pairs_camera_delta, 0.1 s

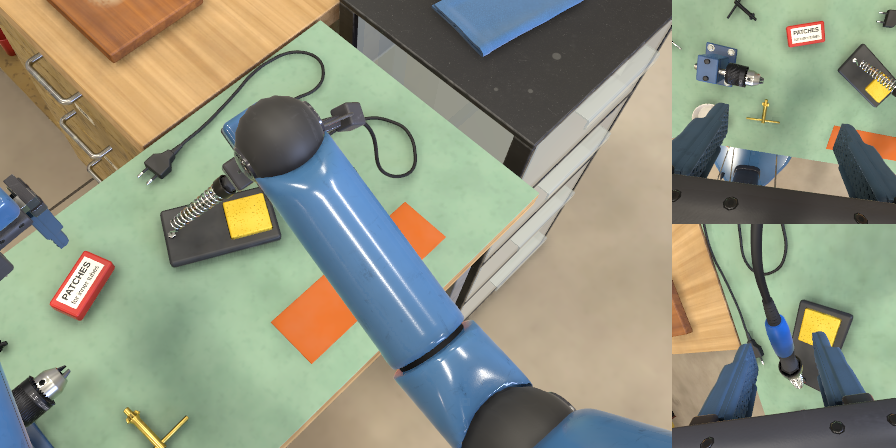R -89 -72 828, -18 0 98, 56 82 11, 50. L -282 41 601, -5 35 93, 68 -67 29, 94. Camera 867, 0 -45 -89

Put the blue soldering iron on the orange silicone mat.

R: position x=-2 y=+0 z=+9 rotation rx=+0.1 ry=-0.1 rz=+0.0 | L: position x=+0 y=+0 z=+0
